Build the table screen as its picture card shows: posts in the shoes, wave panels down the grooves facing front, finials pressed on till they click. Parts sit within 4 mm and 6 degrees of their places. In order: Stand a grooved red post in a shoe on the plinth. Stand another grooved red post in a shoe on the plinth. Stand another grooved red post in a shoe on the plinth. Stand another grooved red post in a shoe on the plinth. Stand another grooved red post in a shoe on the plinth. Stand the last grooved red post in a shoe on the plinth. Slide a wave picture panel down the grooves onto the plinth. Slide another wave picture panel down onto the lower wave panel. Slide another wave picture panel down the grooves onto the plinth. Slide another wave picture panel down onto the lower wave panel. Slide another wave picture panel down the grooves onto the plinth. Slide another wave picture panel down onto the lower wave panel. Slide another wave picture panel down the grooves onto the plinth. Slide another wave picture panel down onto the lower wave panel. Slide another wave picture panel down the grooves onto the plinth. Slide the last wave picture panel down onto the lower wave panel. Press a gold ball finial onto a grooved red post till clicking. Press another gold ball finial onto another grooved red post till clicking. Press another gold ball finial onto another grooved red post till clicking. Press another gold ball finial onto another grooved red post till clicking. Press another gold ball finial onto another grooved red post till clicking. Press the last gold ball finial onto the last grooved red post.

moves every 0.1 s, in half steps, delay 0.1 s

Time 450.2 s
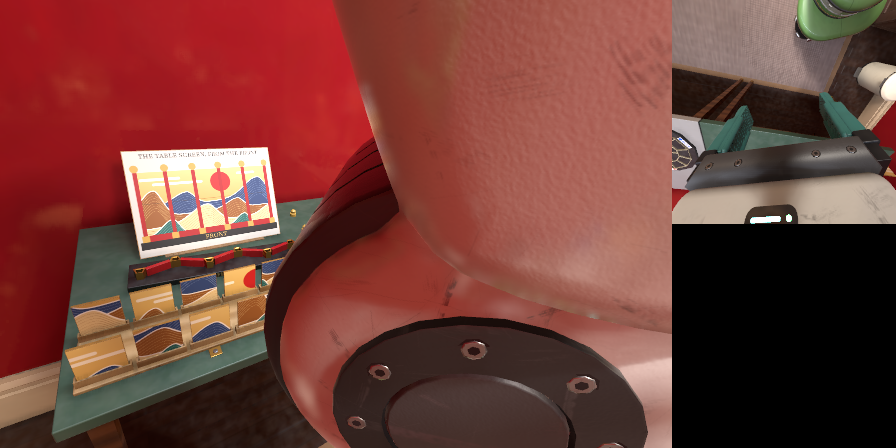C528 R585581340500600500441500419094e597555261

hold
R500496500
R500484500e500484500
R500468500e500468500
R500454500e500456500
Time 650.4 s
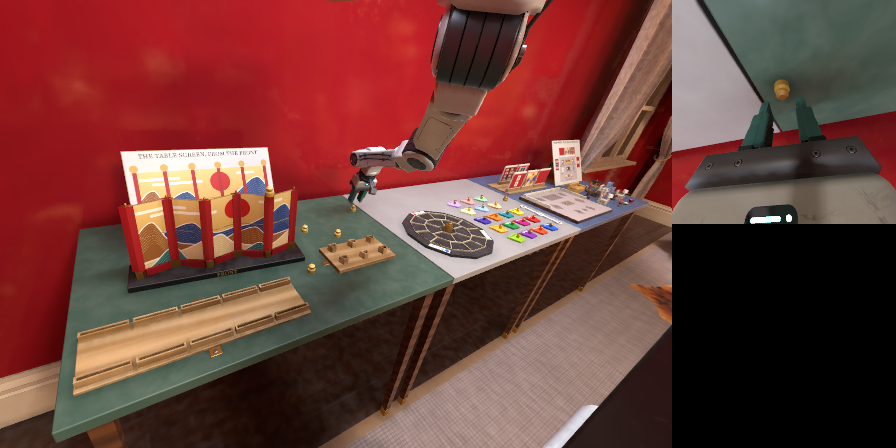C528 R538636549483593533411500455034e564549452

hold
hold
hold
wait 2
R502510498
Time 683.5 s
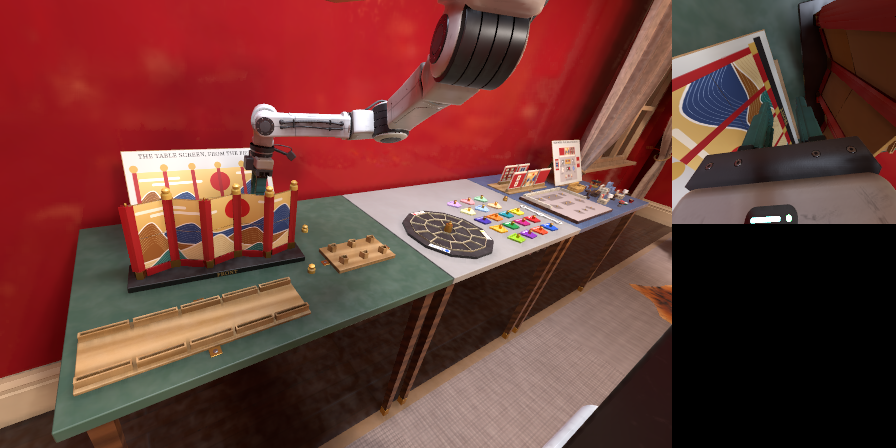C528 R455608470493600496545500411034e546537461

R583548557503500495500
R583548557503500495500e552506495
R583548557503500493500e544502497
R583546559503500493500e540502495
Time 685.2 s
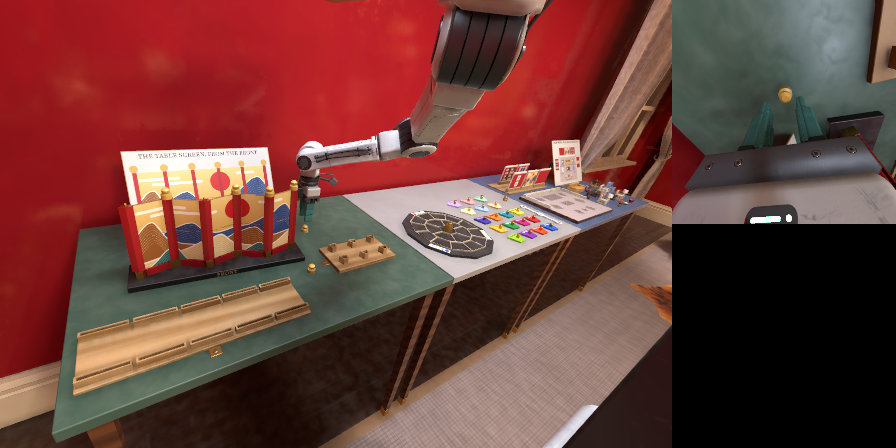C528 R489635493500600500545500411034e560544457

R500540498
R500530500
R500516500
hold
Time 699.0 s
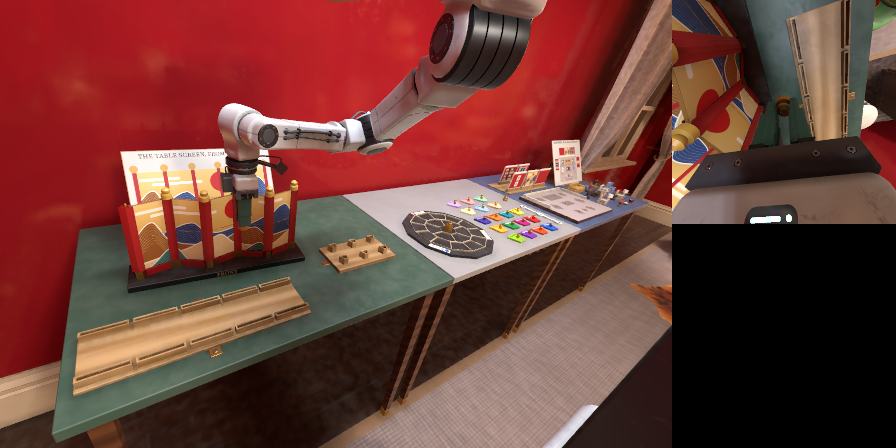C528 R449596411501600499545499411018e521542453

R397462481
R396464485
R395464489
R395462491e413450464
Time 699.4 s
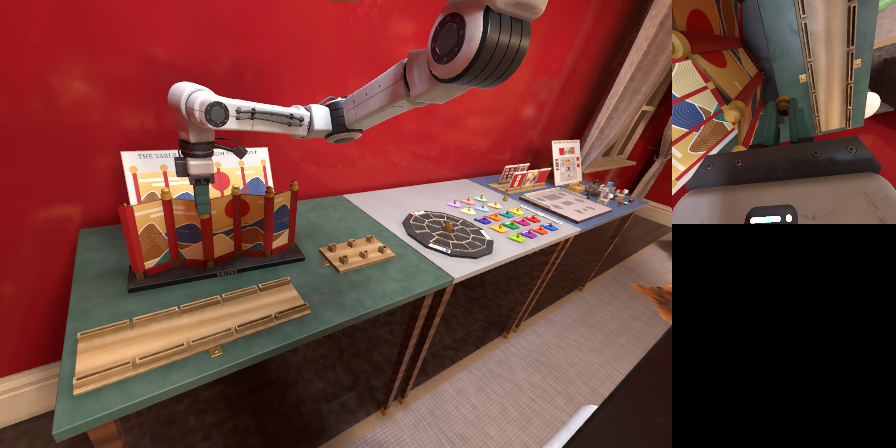C528 R427589407501600499545499411018e501535446

R395462493
R395462493
R397464493
R410468495
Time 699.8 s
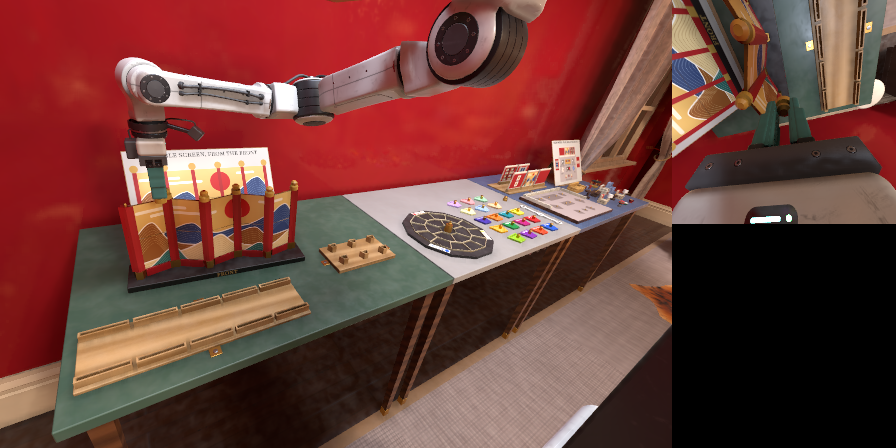C528 R405581405501600499545499411018e483524435

R427476498
R453490500
R478504502
R494508503
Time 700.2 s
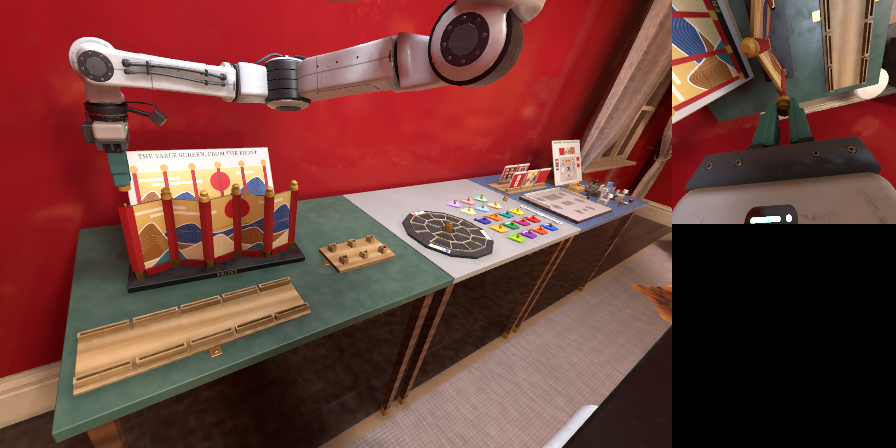C528 R392577404500600499545499411018e475519426

hold
R500502502
hold
hold
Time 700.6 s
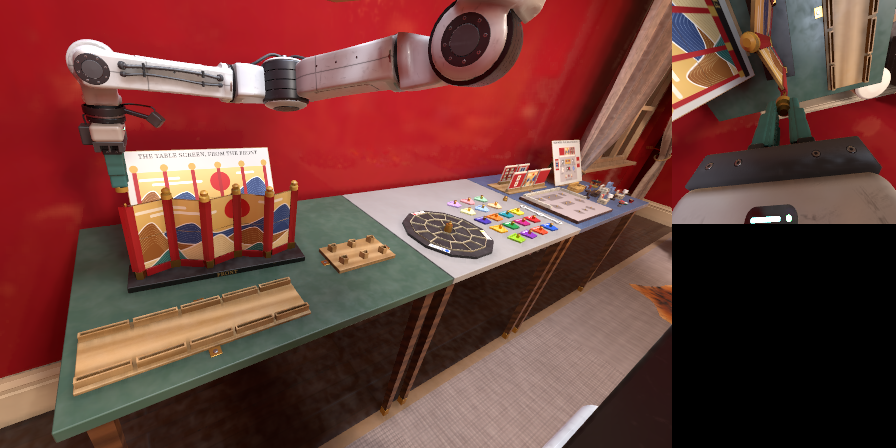C528 R391578405500600499545499411018e475519426

hold
R502510500
R502522498
R502528498e504506499
R502524500500500502500
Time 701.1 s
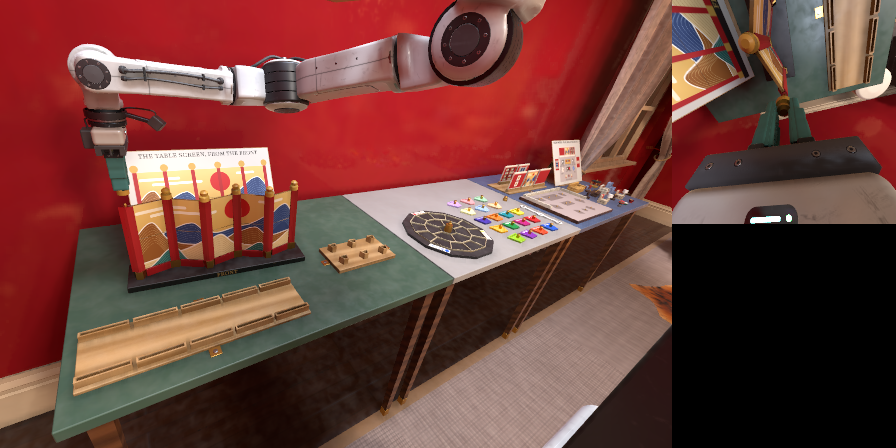C528 R391581404500600499545499411018e475520425

R500520502
R500518500
R500518498
R502520498
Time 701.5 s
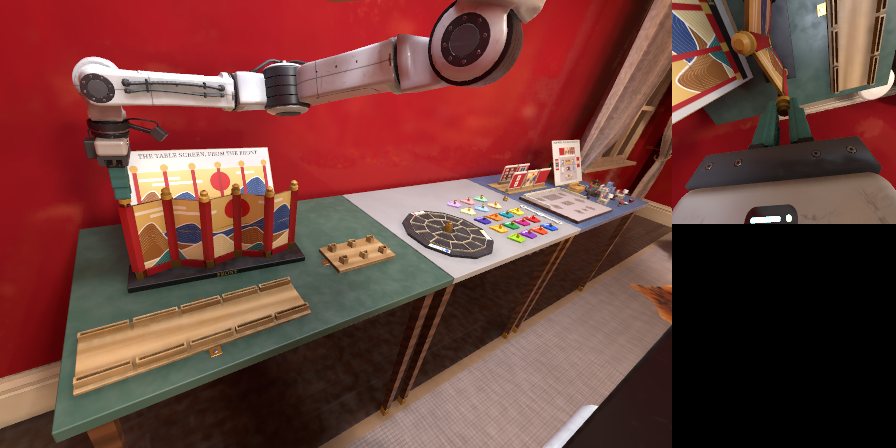C528 R391586405499600499545500411018e475522425

R502520500
R500518500
R502520500
hold
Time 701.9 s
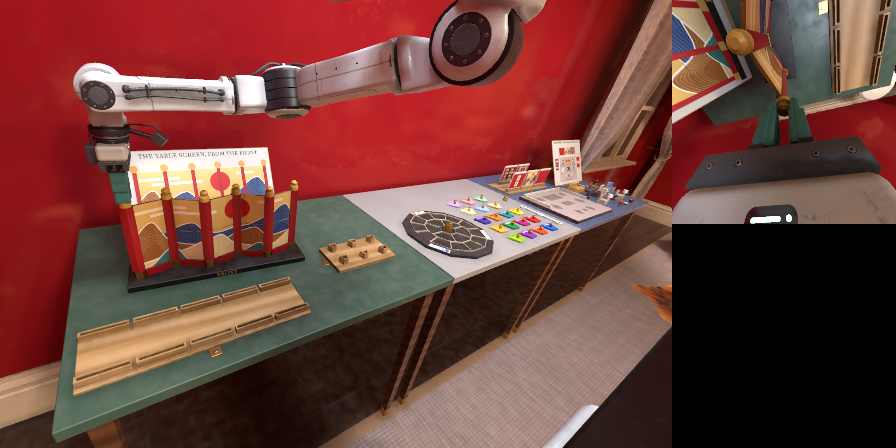C528 R391588404499600499545500411018e475523424

hold
R502504500
R502494500
R502492500
hold
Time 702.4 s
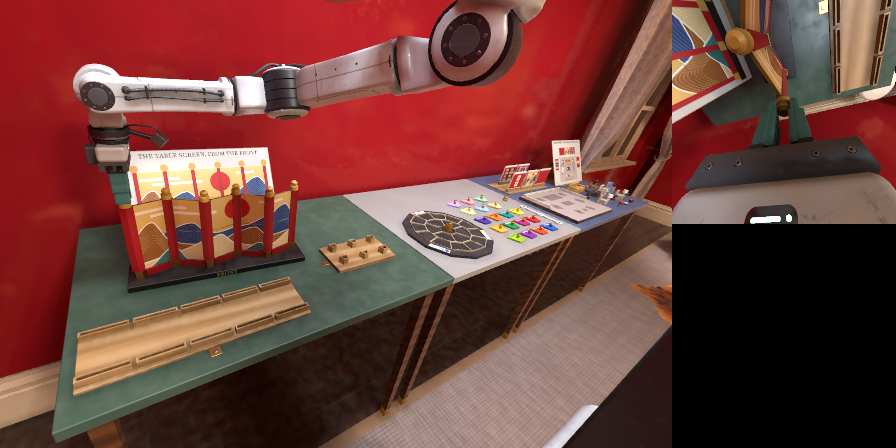C528 R391587404499600499545500411018e475523425

hold
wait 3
R502502500
R502504500500500500513
R502504500
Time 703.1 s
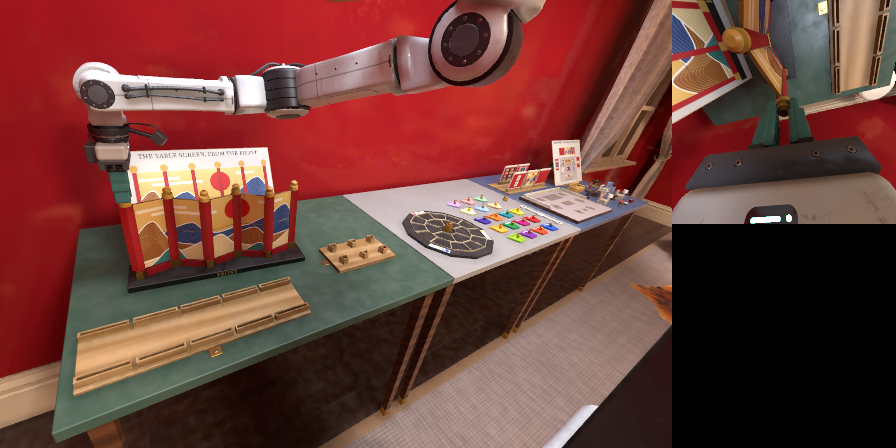C528 R391587404499600500545500411018e476523425

hold
hold
hold
hold
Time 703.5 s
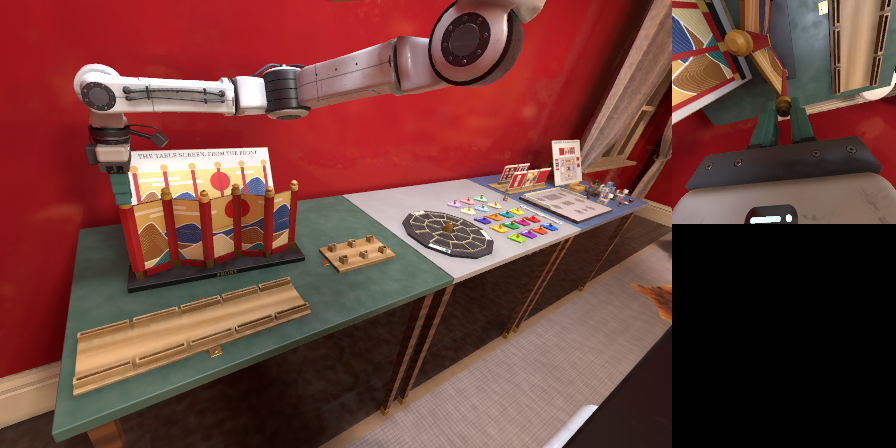C528 R392588404499600500545500411030e476523425

R500496500
R500484500
R502468500
R508440501500506500500
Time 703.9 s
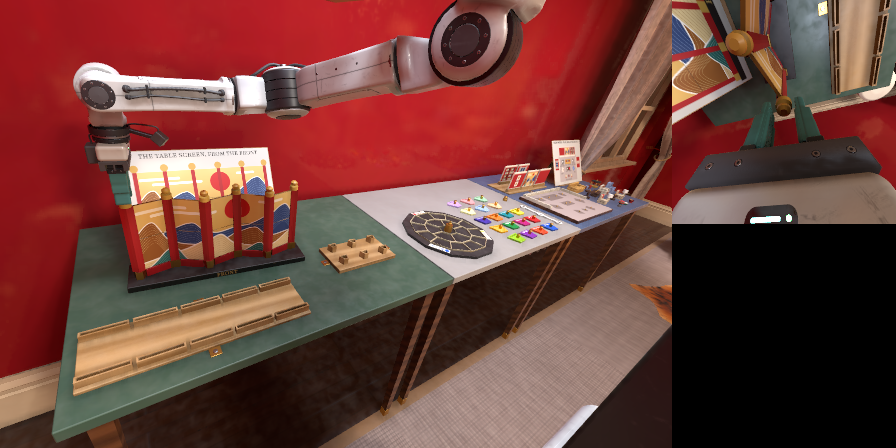C528 R392586404499600500545500411031e476522426

R519418503500516498540e507468531
R540414507500534500540e522476549
R562424510500552500540e540494558
R579446513500566498540e551498564
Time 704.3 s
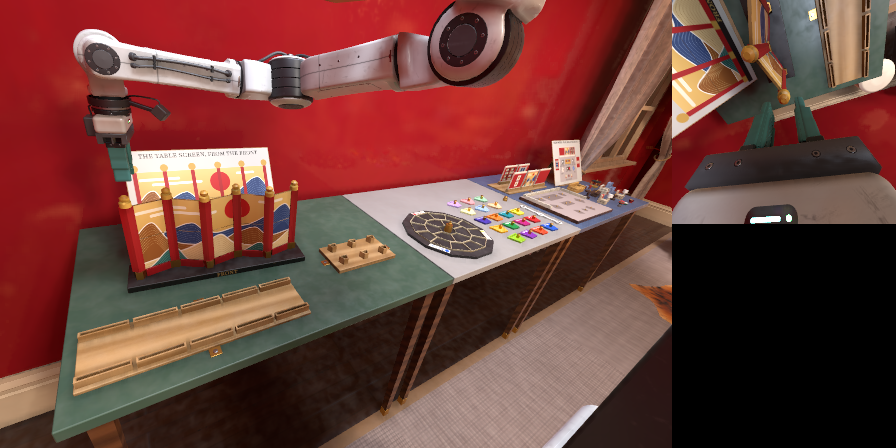C528 R398570406499600500529500404031e481518435

R585464512500572498540e556492566
R587478514500572498540e558480567
R587482514500572498540e560466567
R587484514498574498539e561472561
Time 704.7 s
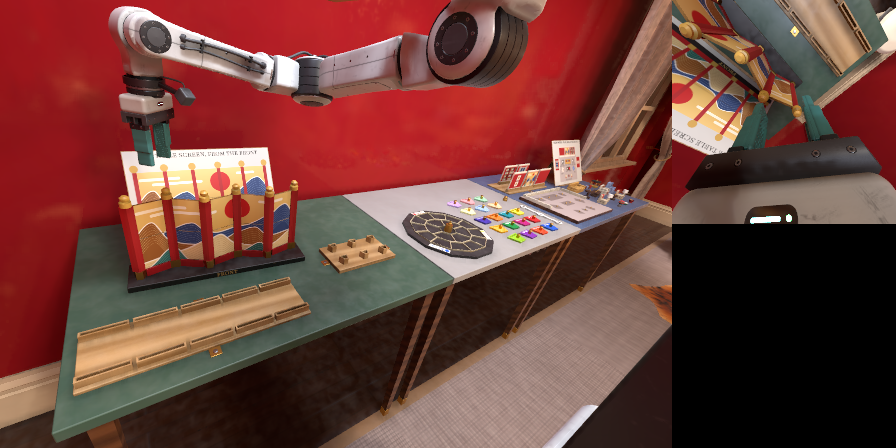C528 R415562408499600501478500402059e493514449

R587482512498574498500e562468556
R589482511500574498500e563480548
R587484514500572498500e564480544
R579492511498566498500e559474539
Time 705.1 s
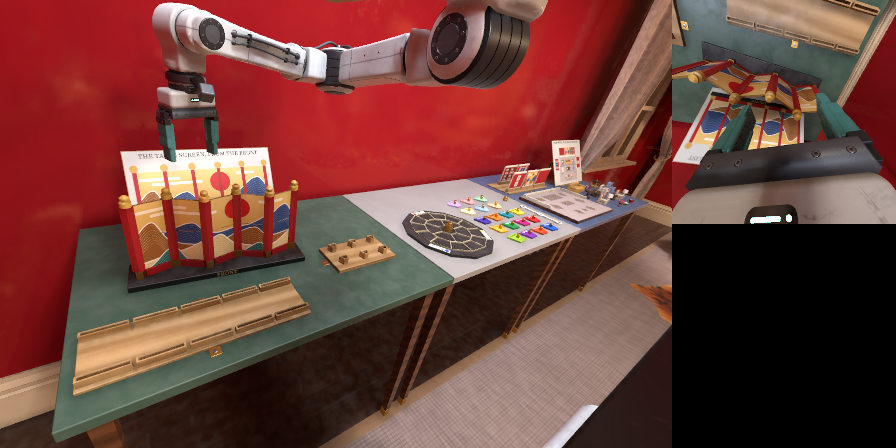C528 R434558411499600501431500427094e506509460

R564500509498554498500e552484530
R539514506500534498500
R519524503500516498500
R506518499
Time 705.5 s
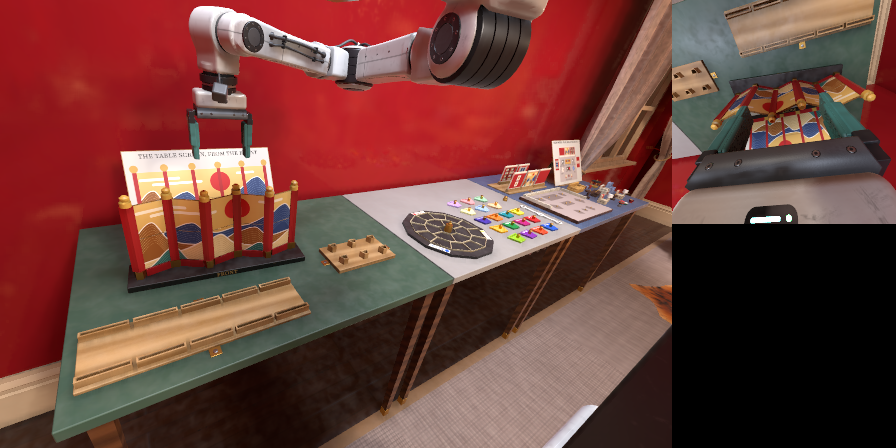C528 R445559413500600500411500454094e514509464

hold
hold
hold
hold
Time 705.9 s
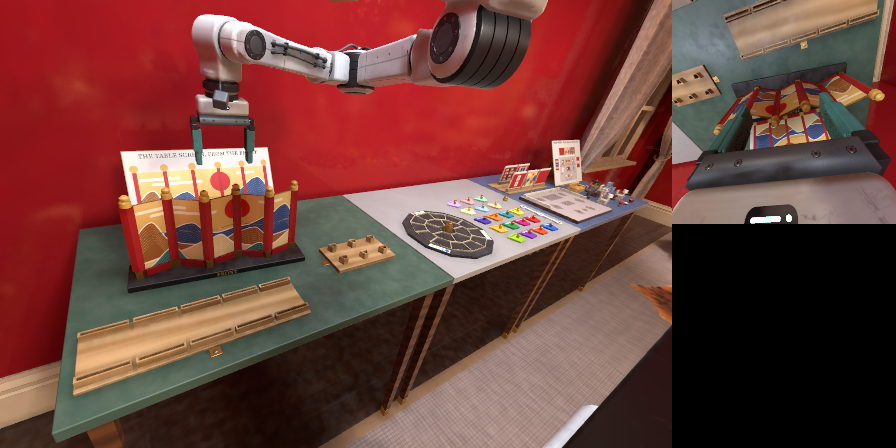C528 R445561413500600500411500455094e514510464

hold
hold
hold
hold
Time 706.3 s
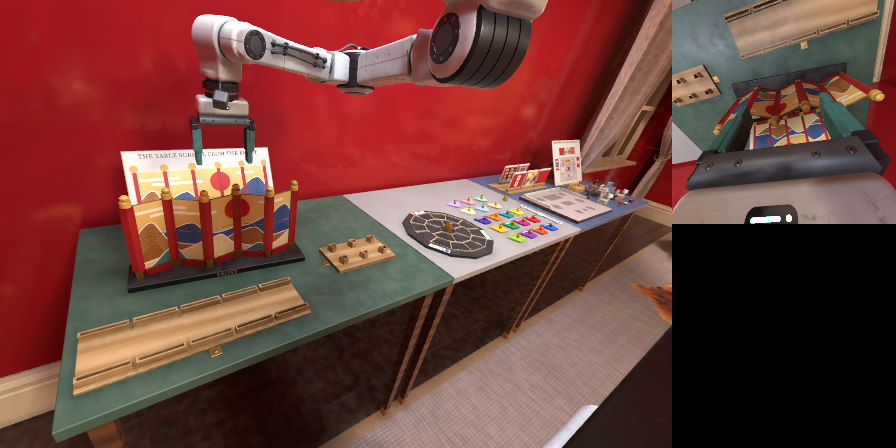C528 R445561412500600500411500455094e514510464

hold
hold
hold
hold
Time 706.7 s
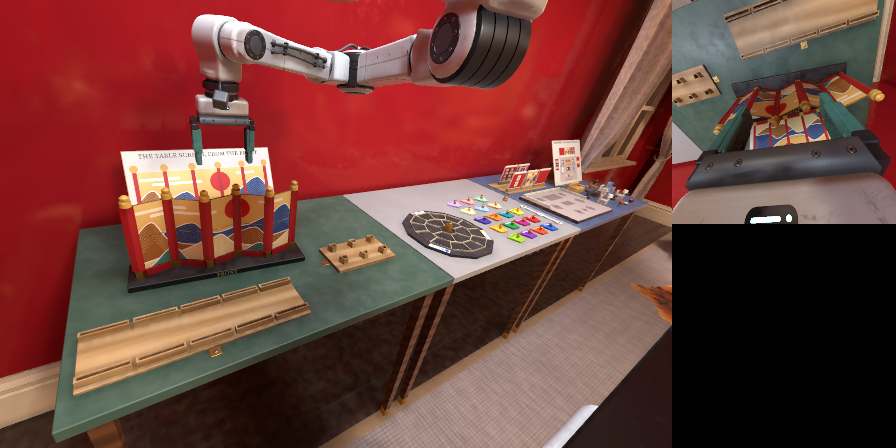C528 R445561412500600500411500455094e514510464

done
